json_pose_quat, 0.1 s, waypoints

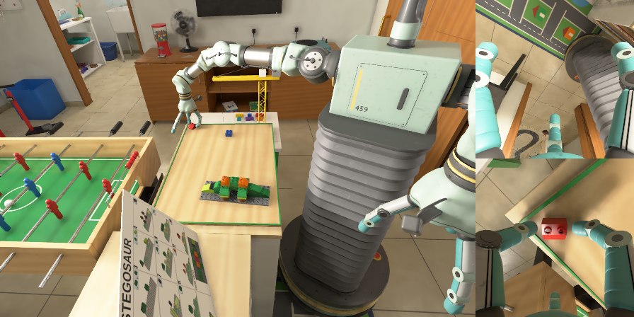R 53 -825 33, 0 0 -100, 60 80 0, 104, tips 0 -34 147, 29 17 147, -98 57 126. L 530 137 340, 0 0 -100, 0 -100 0, 142, tips 0 82 147, 71 -41 147, -71 -41 147. Base. Camera 862 31 708, -64 -45 -62, -54 84 -5
{"right": {"position": [0.053, -0.825, 0.033], "rotation": [0.000, -0.314, -0.949, -0.001], "gripper": 0.104, "thumb": [0.000, -0.034, 0.147], "index": [0.029, 0.017, 0.147], "middle": [-0.098, 0.057, 0.126]}, "left": {"position": [0.530, 0.137, 0.340], "rotation": [0.001, -1.000, 0.000, -0.001], "gripper": 0.142, "thumb": [0.000, 0.082, 0.147], "index": [0.071, -0.041, 0.147], "middle": [-0.071, -0.041, 0.147]}, "base": [0.000, 0.000, 0.000]}

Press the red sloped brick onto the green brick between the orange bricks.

{"right": {"position": [0.054, -0.825, 0.031], "rotation": [0.000, -0.313, -0.950, 0.003], "middle": [-0.097, 0.056, 0.127]}, "left": {"position": [0.530, 0.138, 0.340]}, "base": [-0.001, 0.000, 0.000]}
